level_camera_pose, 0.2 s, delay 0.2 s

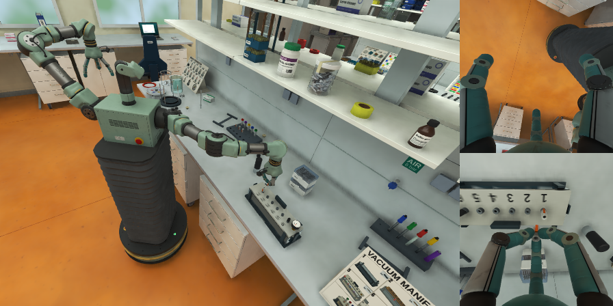R 301 805 745, 8 99 6, -2 -6 100, 7, tips 0 -12 146, 10 5 145, -10 6 145. L -760 537 1312, 0 100 0, 100 0 -8, 142, tips 0 82 147, 71 -41 147, -71 -41 147. Base. Camera 1903, 7 64 76, 99 -11 0
R575701436508599506498494600007t500500500i500500500m500500500 L310634578500600500600500492142t500500500i500500500m500500500 B500500500

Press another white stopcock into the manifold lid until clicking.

R577710430509599505499495600000t500517490i483487487m517487488
